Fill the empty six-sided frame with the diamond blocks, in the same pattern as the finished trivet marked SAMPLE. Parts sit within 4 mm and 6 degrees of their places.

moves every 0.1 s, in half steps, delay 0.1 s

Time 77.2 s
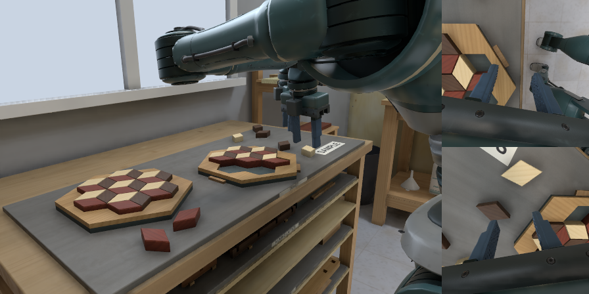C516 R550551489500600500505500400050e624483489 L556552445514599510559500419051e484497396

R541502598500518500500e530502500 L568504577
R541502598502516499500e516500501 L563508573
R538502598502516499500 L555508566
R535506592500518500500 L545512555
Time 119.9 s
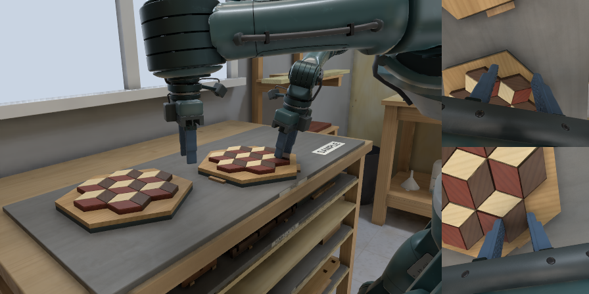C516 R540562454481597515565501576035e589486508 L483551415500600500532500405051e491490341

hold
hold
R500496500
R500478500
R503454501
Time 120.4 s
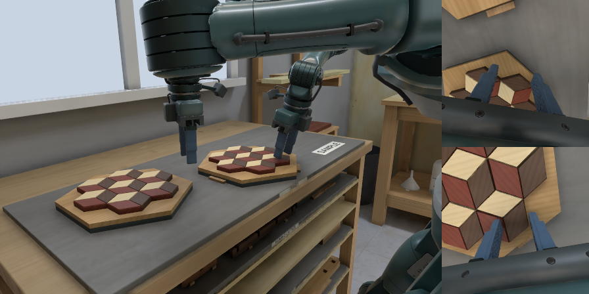C516 R540562454481597515565501576040e589486508 L483551415501600500532500405051e491490341

R509430504499500498500
R518414509497500495510
R536414517494500494500
R555426527494500492500
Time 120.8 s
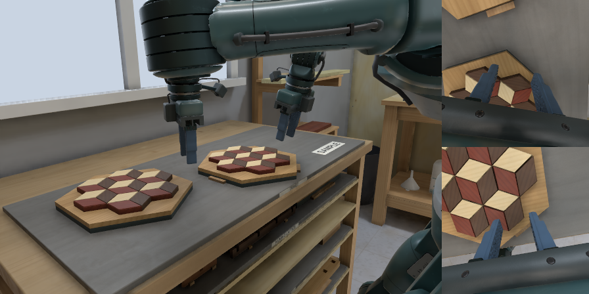C516 R542548455482597514565501576045e592478510 L483551415501600500532500405051e491490341

R571444535493500490500
R579464537492500489500
R582484540492500489500
R582498540494500489500
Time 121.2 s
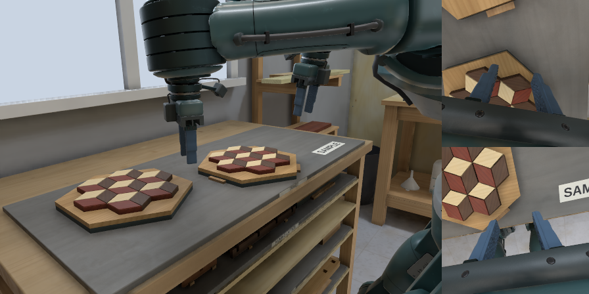C516 R558534463489599508565501576050e615473519 L483551415501600500532500405051e491490341

R579506537494500489500e595506517
R573510536493500490500
R562512531493500490500
R551514523493500490500
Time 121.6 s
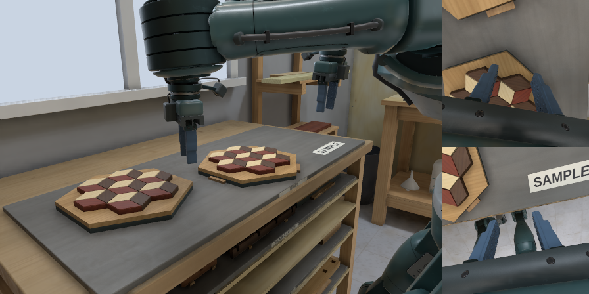C516 R575535472496600503565501576050e635476521 L483551415501600500532500405051e491490341

R531514515496500493500
R515512508
R506506503499502498500
hold
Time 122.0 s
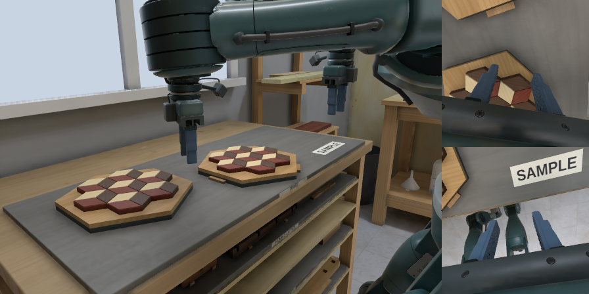C516 R581538475499600500565500576050e641478521 L483551415501600500532500405051e491490341

hold
hold
hold
hold
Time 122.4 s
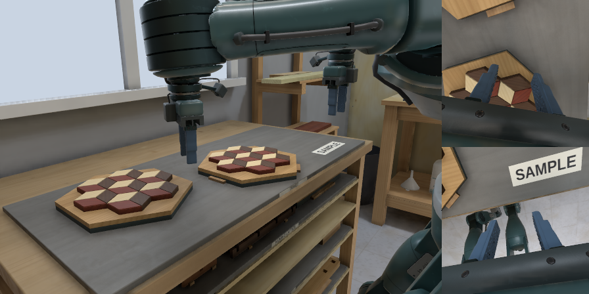C516 R581538475500600500566500575050e641478521 L483551415501600500532500405051e491490341

hold
hold
hold
hold
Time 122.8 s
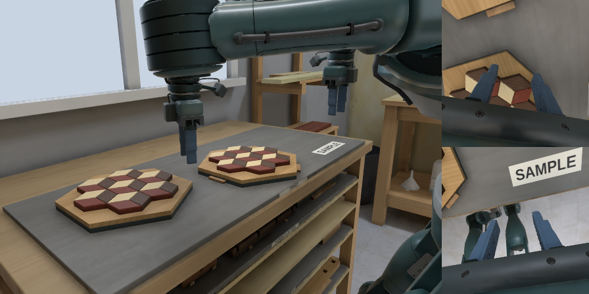C516 R581538475500600500566500575050e641478521 L483551415500600500532500405051e491490341

done
